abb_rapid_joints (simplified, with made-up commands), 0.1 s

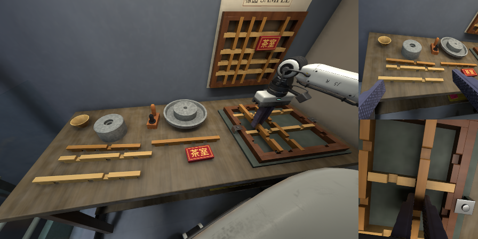R joints 79 94 -77 99 -88 92 -157, 351 -539 851, 0 1 -100, 30 95 1, 16. L joints -15 67 88 129 -52 101 28, 273 335 1132, 64 -54 -55, -39 -84 38, 128. Torso joints 269. Base. Head -26 42. Camera 145 -35 1245, 67 -32 -67, -43 -90 0
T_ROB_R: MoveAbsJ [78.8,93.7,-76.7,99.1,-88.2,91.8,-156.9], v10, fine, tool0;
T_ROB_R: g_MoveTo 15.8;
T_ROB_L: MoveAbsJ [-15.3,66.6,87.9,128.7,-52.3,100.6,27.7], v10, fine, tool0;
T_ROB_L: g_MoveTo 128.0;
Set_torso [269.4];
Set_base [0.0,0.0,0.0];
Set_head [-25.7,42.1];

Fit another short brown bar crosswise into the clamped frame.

T_ROB_R: MoveAbsJ [77.9,93.7,-77.4,99.2,-88.5,90.3,-156.6], v80, fine, tool0;
T_ROB_R: g_MoveTo 0.0;
Set_base [-0.1,0.0,0.0];
